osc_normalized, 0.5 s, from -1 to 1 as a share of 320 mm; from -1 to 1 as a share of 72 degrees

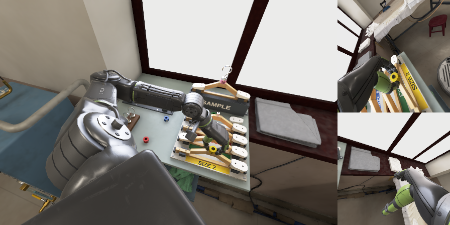R 579 -114 399, 0 0 -100, 100 0 0, 96, tips 15 -12 123, 21 106 124, 4 106 125, -13 107 122, -28 104 102. L 378 196 105, -1 -3 -100, -58 81 -2, 21, tips 15 -28 124, 23 -65 125, 6 -64 125, -10 -43 56, -22 -42 51. Base. Head 54 48. Camera 70 65 640, 39 54 -74, 81 -59 0

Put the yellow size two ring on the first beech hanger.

[0.000, 0.000, 0.000, 0.000, 0.000, 0.000, -1.00, 0.000, 0.000, 0.000, 0.000, 0.000, 0.000, 0.000, 0.000, 0.000, 0.000, 0.000, 0.000, 0.000, 0.000, 0.000, 0.002, 0.000, 0.015, 0.000, 0.000, 0.000, 0.18, -0.005, 0.050, 0.004, 0.003, -0.044, 0.003, 0.000, -0.042, 0.001, 0.001, 0.006, 0.010, -0.002, 0.004, 0.007, 0.000, 0.000, 0.000, 0.000, 0.000]
